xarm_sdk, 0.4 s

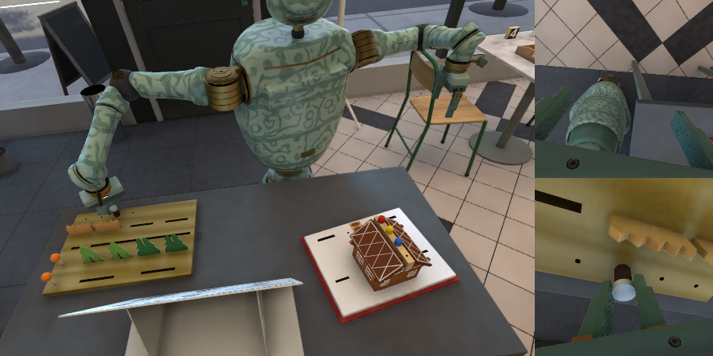R 27 -672 35, -26 -4 -97, 17 -99 0, 24. L 298 433 200, 0 0 -100, 88 -48 0, 110. Base. Camera 869 -467 763, -67 28 -69, 45 89 -7
right.set_servo_cartesian([27.4, -672.1, 34.7, -179.9, 15.1, 9.9])
right.set_gripper_position(182)
left.set_servo_cartesian([297.7, 432.9, 200.0, -179.8, 0.2, 61.3])
left.set_gripper_position(850)
base.move(0.0, 0.0, 0.0)

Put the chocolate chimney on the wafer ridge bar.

right.set_servo_cartesian([27.6, -672.6, 46.8, -180.0, 15.1, 9.9])
right.set_gripper_position(162)
left.set_servo_cartesian([297.8, 433.0, 199.9, -179.8, 0.2, 61.3])
base.move(-0.1, 0.0, 0.0)
